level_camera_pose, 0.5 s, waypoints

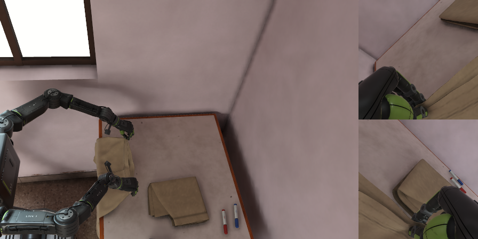R -60 1553 773, 8 100 3, 95 -9 31, 0, tips 16 39 125, 22 51 126, 8 51 126, -12 47 122, -28 49 110. L -111 1558 1108, 10 99 0, -99 10 -2, 0, tips 15 -39 125, 22 -51 126, 5 -49 126, -13 -47 122, -28 -49 109. Base. Camera 1673, 10 77 63, 99 -13 0
R485888443508600503595491531000t500500500i500500500m500500500r500500500l500500500 L472889527510599500401510498000t500500500i500500500m500500500r500500500l500500500 B500500500

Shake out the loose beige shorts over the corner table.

Rt505540478i497477488m496486493 L473890527510599500401510498000t505460478i497525488m500511494r500499500l500499500
